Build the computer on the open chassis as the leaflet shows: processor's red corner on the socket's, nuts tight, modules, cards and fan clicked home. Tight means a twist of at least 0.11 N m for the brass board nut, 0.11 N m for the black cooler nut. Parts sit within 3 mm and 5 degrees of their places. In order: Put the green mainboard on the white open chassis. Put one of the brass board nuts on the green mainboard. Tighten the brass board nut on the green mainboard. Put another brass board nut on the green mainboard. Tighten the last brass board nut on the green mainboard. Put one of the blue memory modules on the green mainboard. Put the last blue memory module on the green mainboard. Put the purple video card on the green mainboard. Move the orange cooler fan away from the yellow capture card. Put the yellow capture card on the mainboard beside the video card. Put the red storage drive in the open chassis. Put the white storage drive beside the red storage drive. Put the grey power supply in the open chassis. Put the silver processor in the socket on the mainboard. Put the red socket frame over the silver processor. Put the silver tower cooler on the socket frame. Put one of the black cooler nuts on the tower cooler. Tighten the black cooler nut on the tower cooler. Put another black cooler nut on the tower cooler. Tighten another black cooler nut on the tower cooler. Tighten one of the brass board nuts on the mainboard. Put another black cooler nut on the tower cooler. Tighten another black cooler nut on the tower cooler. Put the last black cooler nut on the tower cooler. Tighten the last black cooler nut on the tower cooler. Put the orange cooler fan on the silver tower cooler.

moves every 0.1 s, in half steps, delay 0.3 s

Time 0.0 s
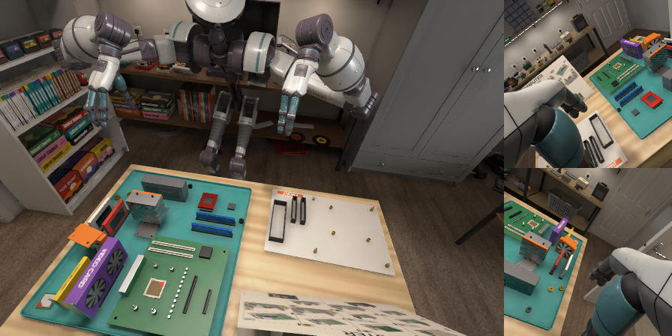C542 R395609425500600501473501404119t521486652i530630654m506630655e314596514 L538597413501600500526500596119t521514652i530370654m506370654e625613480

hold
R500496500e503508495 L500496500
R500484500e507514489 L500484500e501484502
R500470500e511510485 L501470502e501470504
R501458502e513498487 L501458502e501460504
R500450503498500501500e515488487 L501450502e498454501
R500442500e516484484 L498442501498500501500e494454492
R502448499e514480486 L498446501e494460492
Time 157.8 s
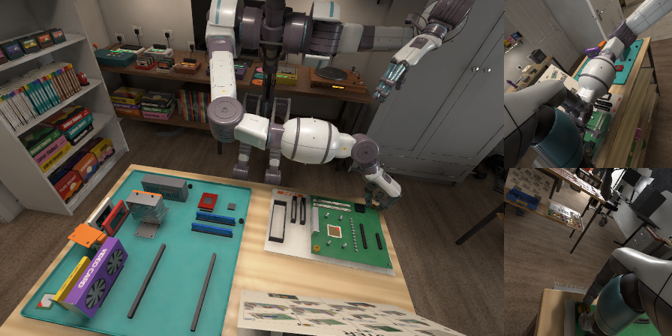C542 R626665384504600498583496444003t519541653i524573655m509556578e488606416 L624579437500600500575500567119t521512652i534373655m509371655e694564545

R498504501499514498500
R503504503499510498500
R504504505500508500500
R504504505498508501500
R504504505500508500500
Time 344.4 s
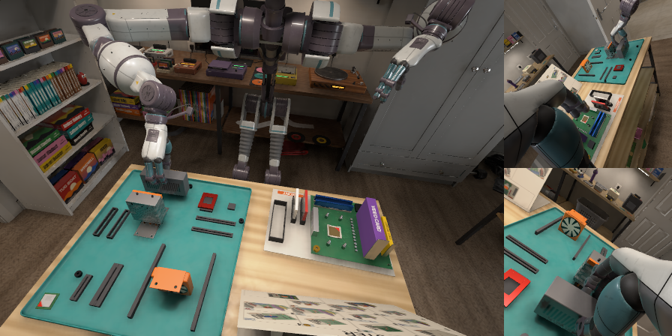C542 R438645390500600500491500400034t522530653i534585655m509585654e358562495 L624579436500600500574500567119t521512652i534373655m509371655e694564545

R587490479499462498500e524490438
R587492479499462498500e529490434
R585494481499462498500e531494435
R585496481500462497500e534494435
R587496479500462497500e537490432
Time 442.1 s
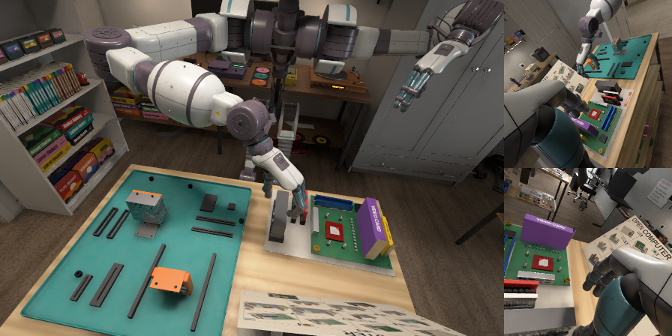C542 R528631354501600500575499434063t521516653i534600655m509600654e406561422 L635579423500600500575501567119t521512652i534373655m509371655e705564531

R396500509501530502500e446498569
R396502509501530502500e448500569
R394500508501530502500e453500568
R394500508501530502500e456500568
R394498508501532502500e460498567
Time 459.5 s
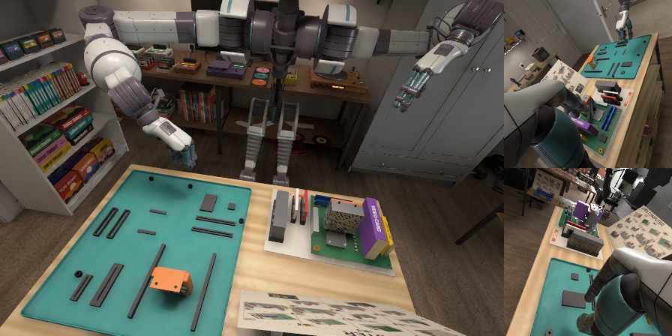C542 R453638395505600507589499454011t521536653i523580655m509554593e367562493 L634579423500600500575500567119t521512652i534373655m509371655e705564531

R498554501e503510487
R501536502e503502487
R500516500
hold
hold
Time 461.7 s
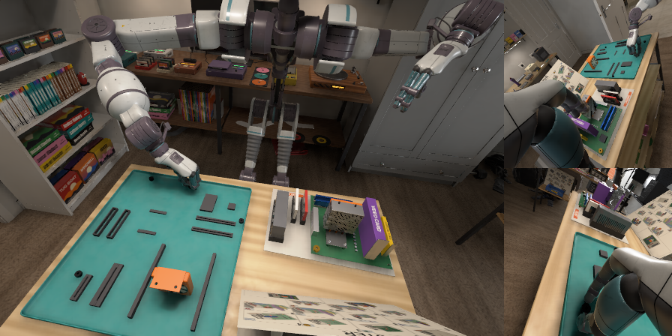C542 R454670402505600508591499458007t522538653i524577655m509554593e368571491 L634579423500600500575500567119t521512652i534373655m509371655e705564531

Rt500504498i500496498m500500498
Rt500505498i500495498m500499496
Rt500507498i501493498
Rm500500496
R500498500m500500496
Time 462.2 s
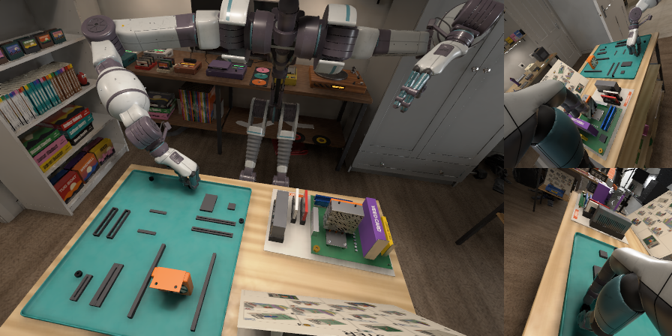C542 R454670402505600508591499458002t522541653i524574655m509554591e368571491 L634579423500600500575500567119t521512652i534373655m509371655e705564531

R500488500t501506499m500500496
R500478500
R500474500m500500497
R501478502
R501488502m500501497
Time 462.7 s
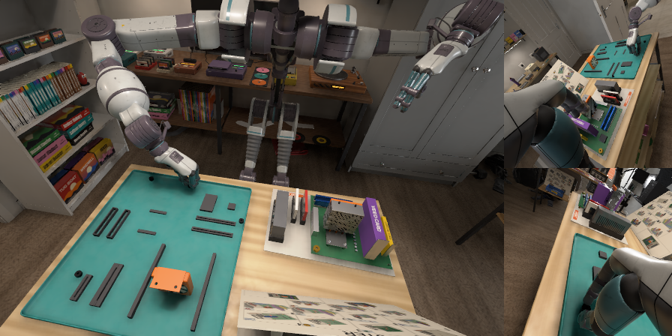C542 R454668402505600508591499458002t521541653i524573655m509554585e367570492 L634579423500600500575500567119t521512652i534373655m509371655e705564531

R500496500
hold
hold
R500482500
R502460499
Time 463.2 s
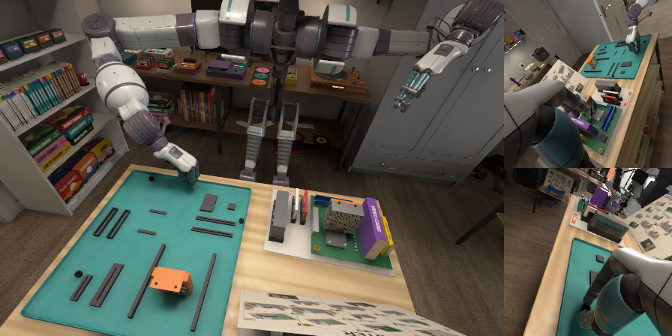C542 R454664402505600508591499458002t521541653i524573655m509555582e367569493 L634579423500600500575500567119t521512652i534373655m509371655e705564531

R506432498e496474511
R512410495
R524400488
R541406484503500500500
R559418471
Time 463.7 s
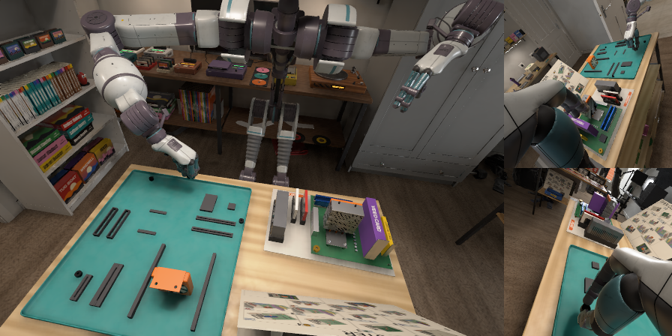C542 R454654402505600507591499458002t521541653i524573655m509555582e367567494 L634579423500600500575500567119t521512652i534373655m509371655e705564531

R574432464502502499500
R586454459503502497500e520482415
R593470456e530478399
R598484455502500499500
R601494455503500497500
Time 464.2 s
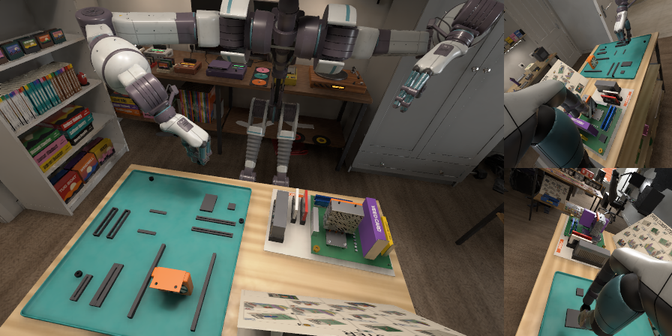C542 R469631395505599509590499457002t521541653i524573655m509555582e368562486 L634579423500600500575500567119t521512652i534373655m509371655e705564531

R599500453
R599500453502502499500e551494402
R601500455e555490404
R601500455500502497500e561490407
R599504456e563500413
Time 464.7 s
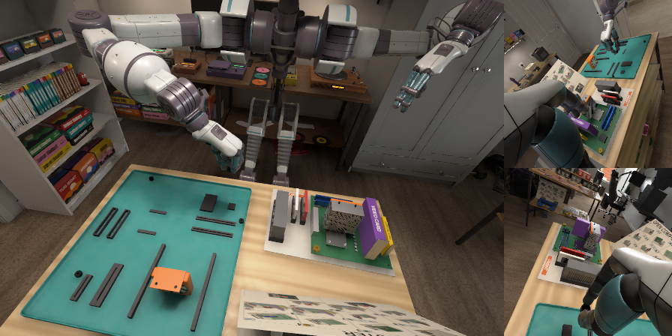C542 R495629383506599512590500457002t521541653i524573655m509555582e378559458 L634579423500600500575500567119t521512652i534373655m509371655e705564531

R598496452500502497500e571496417
R599502453e574500420
R599502453500502497500e575500424
R599504453e579504429
R598500452500500497500e583502434
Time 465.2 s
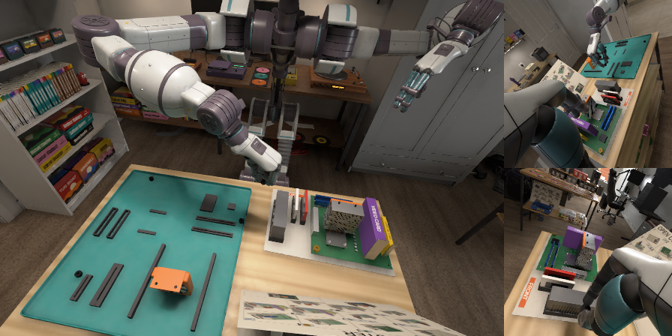C542 R522628371507599514589500455002t521541653i524573655m509555582e396557432 L634579423500600500575500567119t521512652i534373655m509371655e705564531

R599498453500502497500e586500438
R598504455t502506499e587508443
R598502452500502497500e589508447
R596506453e592510451
R592512457e588514458
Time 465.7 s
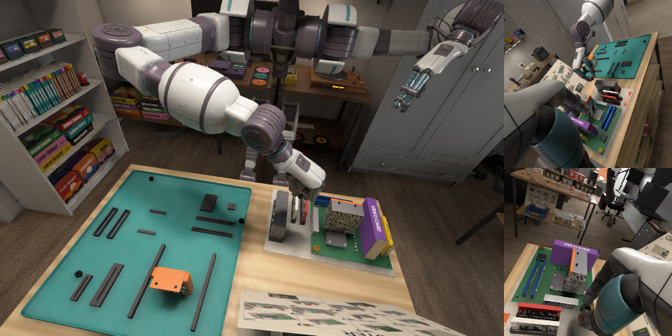C542 R550629359508598516589500454002t521541653i524573655m509555582e419557413 L634579423500600500575500567119t521512652i534373655m509371655e705564531

R583516459499502498500e583518465
R574530464e578526471
R567536465500502497500e570528478
R555560472e564542483
R542582478e551554489
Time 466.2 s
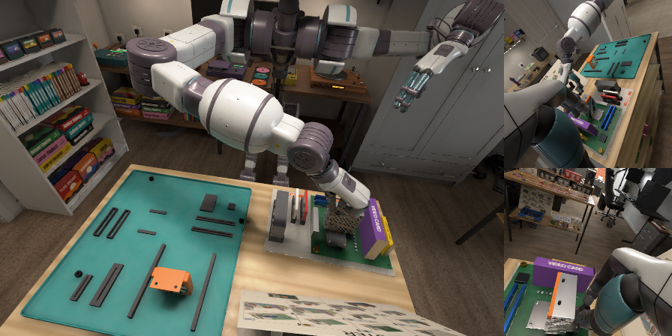C542 R574632347509598518589500454002t522541654i524573655m509555582e443561400 L635579423500600500575500567119t521512652i534373655m509371655e705564531

R523586486e531552497
R505582496e514546501
R496558498e503532503
R496538501e501522502
R499516498
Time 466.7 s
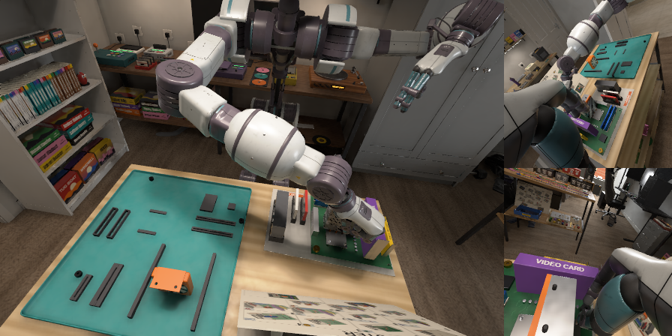C542 R586649342510598519588500453002t522541654i524573655m509555582e459572396 L635579423500600500575500567119t521512652i534373655m509371655e705564531

R499506498
hold
hold
R498502501
R498506501
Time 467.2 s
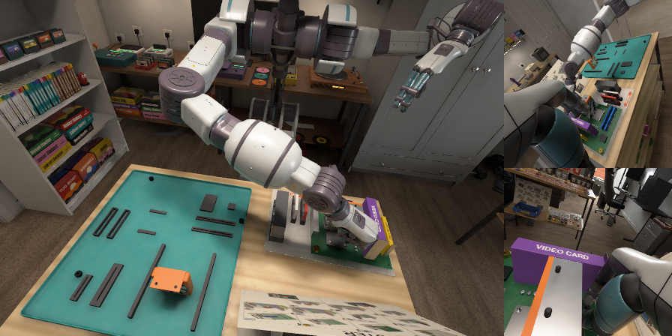C542 R586656342510598518588499453002t522541654i524573655m509555582e460577397 L635579423500600500575500567119t521512652i534373655m509371655e705564531

R500510500
R499512498
R499510498
R500510500
R500510500
R500510500
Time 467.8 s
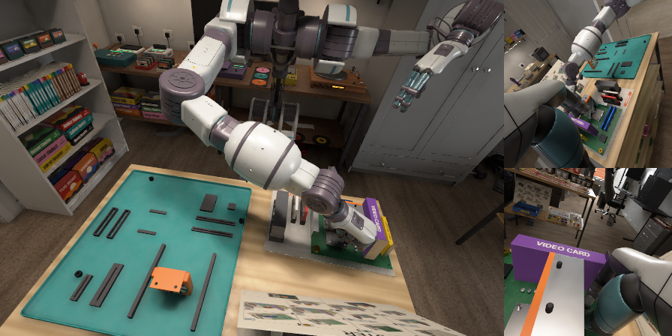C542 R586658342510598518588499453002t522541654i524573655m509555582e460578397 L634579423500600500575500567119t521512652i534373655m509371655e705564531

R500508500
R500508500
hold
R500500500
hold
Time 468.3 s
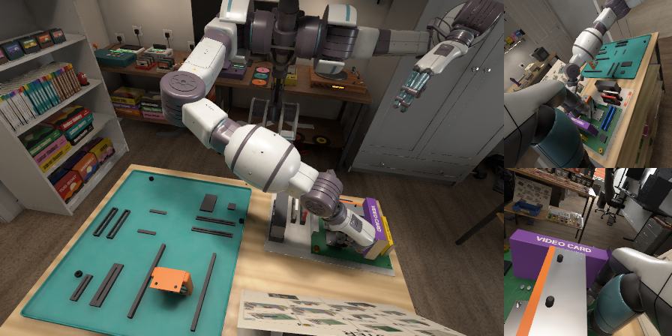C542 R586660341510598518588499453002t523542654i524574655m509555582e460580397 L635579423500600500575500567119t521512652i534373655m509371655e705564531

hold
Rt500506498
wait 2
R495500497501492502500t500505499i501495499
R489500493501484502500t500502500i500498500
R480500491503482500500t500499500i500499500
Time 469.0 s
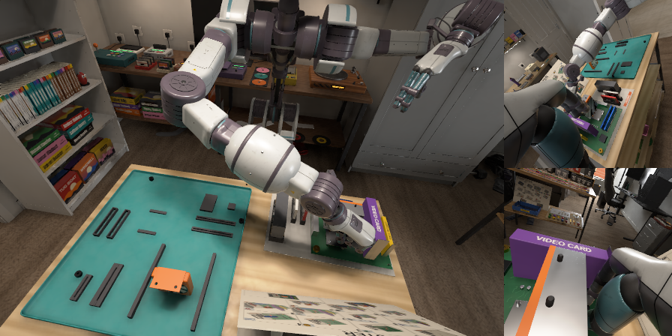C542 R586660342510598518588499453002t522542653i524574655m509555582e460580397 L634579423500600500575500567119t521512652i534373655m509371655e705564531

R470500489504482502500t500498500i500499499
R465502493503482503500t500497500
R465500498503482503500t500497500i501497498
R466498503504482502500t500497500i500499499
R468498506504482502500t499494500i499506500m500500503e494504502
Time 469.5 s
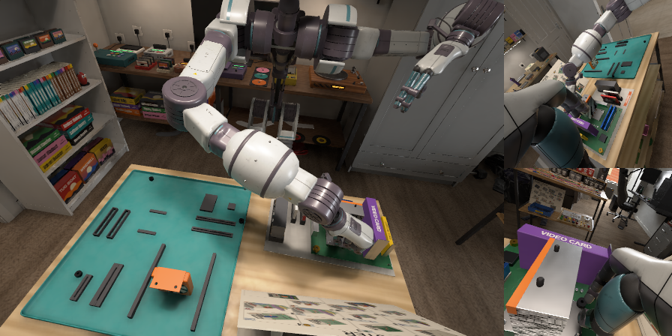C542 R582660340507598520593501464004t523542653i523579657m509555582e461584398 L635579423500600500575500567119t521512652i534373655m509371655e705564531

R477500504504482502500t500492500i499509500m500501505e503502500
R484498500504482502500t500490500i499510500m500500505e512502498
R493500498504482502500t500489500i499511500m500501505
R497500497504484502500t499488500i498511500m500500503
R498500510503490500500t500488500i499511500m500500503
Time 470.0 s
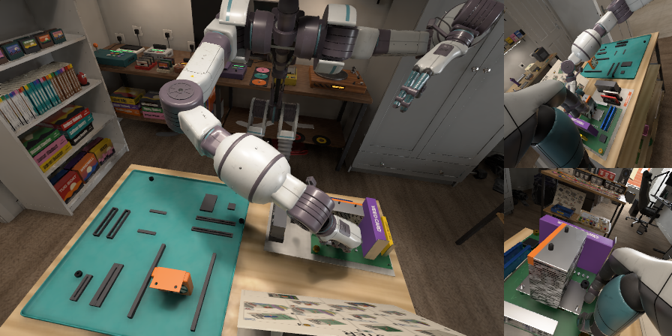C542 R573660341502597523598503480011t522536653i523580655m509555584e459586398 L634579423500600500575500567119t521512652i534373655m509371655e705564531

R495498525t500491500i499509500m500500502
R499500530m500499503
R510498528m500499503
R523500518
R528500503e523494494
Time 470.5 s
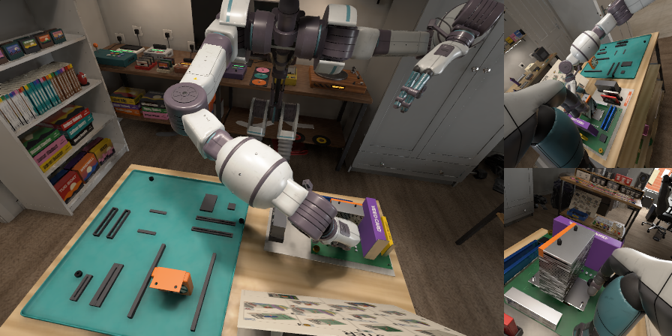C542 R572660343499597526600504492036t522519653i521597655m509555590e461588398 L635579423500600500575500567119t521512652i534373655m509371655e705564531

R526500491
R518500485
R512502480i498507500
R506502476i497508500
R498502473i496510499
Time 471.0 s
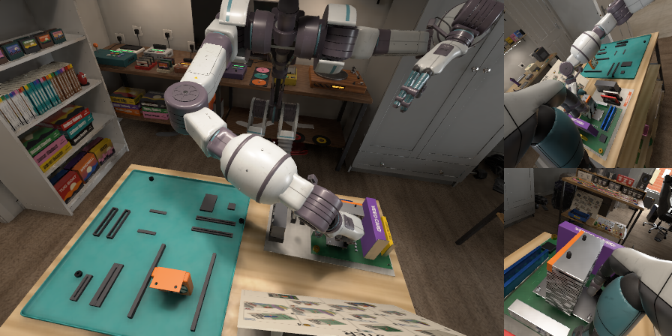C542 R576660346499596526600504492036t522517653i523593655m509554593e463587398 L634579423500600500575500567119t521512652i534373655m509371655e705564531

R491502471i496507499
R485504479i497500499
R480502488i498496500
R475500495i499493500
R473500502i500491500
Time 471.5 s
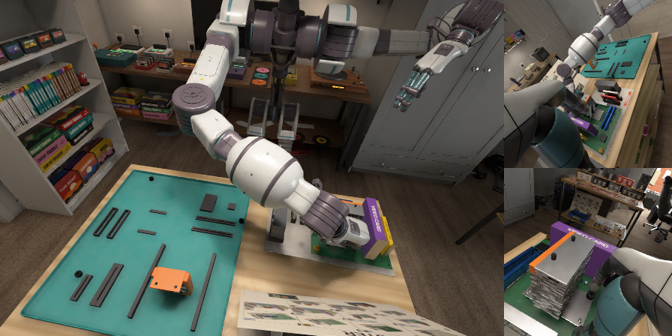C542 R578660342499596526600503493043t522517653i521607654m509554593e468588397 L635579423500600500575500567119t521512652i534373655m509371655e705564531

R475502513i501488500
R481504527i501487500e470494504
R495504535i500492500
R510498531i500499501
R521500516i500502501
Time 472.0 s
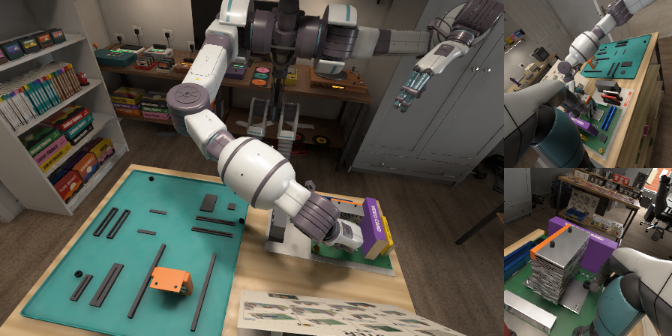C542 R572660341499597526599503491041t522517653i520602654m509554593e463588398 L635579423500600500575500567119t521512652i534373655m509371655e705564531

R527500501i500503500
R525500492i500502500
R518500485i500505500
R512500480i499507500
R506500476i498509500
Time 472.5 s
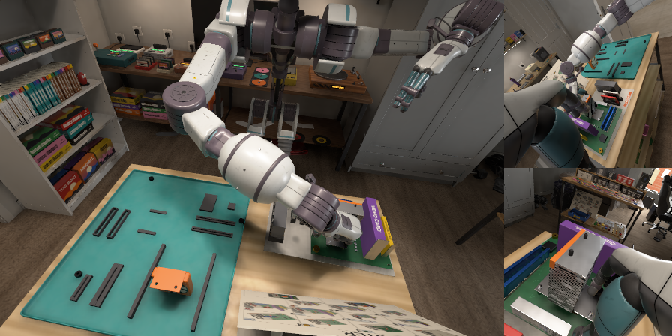C542 R575660347499597526600504492037t522517653i522595655m509554593e462588398 L634579423500600500575500567119t521512652i534373655m509371655e705564531

R499502474i496510500
R493506472i496508500
R486510480i496503500
R480508488i497499500e493492498
R474502493i498495500e484490500
